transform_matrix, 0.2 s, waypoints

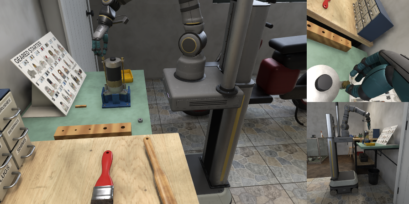R 454 2 1064, 1 0 -100, 58 81 0, 15, tips 13 25 104, 20 53 106, 5 53 105. Base. Camera 323 920 1379, -8 -84 -53, -100 10 0
matrix: -0.814 0.581 0.006 0.454 0.581 0.814 -0.002 0.002 -0.006 0.002 -1.000 1.064; gripper: 0.015; thumb: 0.013 0.025 0.104; index: 0.020 0.053 0.106; middle: 0.005 0.053 0.105
base: 0.000 0.000 0.000

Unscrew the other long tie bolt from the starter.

matrix: -0.816 0.578 0.006 0.454 0.578 0.816 -0.003 0.003 -0.006 0.001 -1.000 1.064; middle: 0.006 0.052 0.105
